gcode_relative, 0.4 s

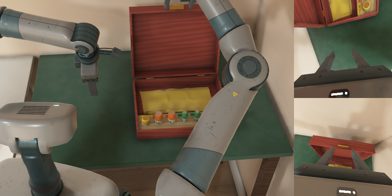R 813 -143 338, 55 19 -81, 33 -95 0, 72. L 564 90 152, 33 11 -94, -89 -30 -35, 72. Base. Camera -362 -330 1044, 70 18 -70, 24 -97 0

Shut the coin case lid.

T1 G91 G1 X16.5 Y6.7 Z-15.2
